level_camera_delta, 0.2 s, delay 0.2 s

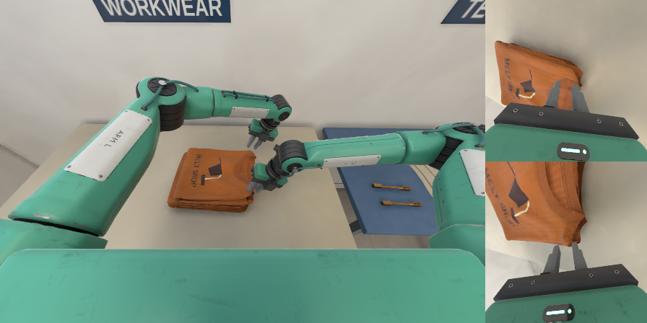R 42 534 279, -45 89 -1, 89 45 1, 25. L 44 533 493, -40 92 0, 92 40 0, 24. Base. Head 0 53. Camera 676, 0 80 60, 100 0 0

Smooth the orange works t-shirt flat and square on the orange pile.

R493498502501500473495 L492502499500500477496 B500500500 E500500
